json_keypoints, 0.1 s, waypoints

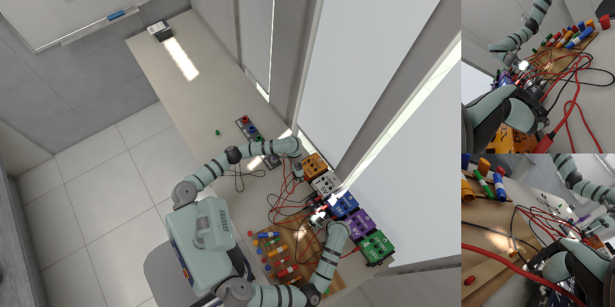R 579 -147 31, 1 1 -100, -16 99 1, 5, tips 13 30 105, 20 46 106, 3 49 105. L 628 78 100, 1 0 -100, 8 100 0, 6, tips 13 -29 104, 18 -46 105, 3 -48 105. Base. Camera 186 -268 1509, 15 40 -90, 86 -50 -8
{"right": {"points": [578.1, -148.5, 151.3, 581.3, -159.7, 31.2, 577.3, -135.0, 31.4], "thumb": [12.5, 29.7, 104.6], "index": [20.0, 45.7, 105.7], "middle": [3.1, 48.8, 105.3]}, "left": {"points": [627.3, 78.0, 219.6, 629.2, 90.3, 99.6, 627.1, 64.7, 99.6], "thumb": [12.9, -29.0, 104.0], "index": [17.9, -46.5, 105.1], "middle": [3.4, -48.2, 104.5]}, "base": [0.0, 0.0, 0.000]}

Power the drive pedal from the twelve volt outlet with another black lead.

{"right": {"points": [582.4, -149.6, 151.8, 585.4, -158.3, 31.8, 582.1, -138.6, 31.9], "thumb": [14.7, 49.3, 96.7], "index": [17.0, 32.6, 99.7], "middle": [3.4, 41.7, 102.3]}, "left": {"points": [627.4, 77.9, 219.8, 629.0, 87.5, 99.8, 627.3, 67.6, 99.8], "thumb": [13.9, -40.6, 100.2], "index": [17.0, -40.3, 102.5], "middle": [3.6, -45.4, 103.3]}, "base": [0.3, -0.7, 0.000]}
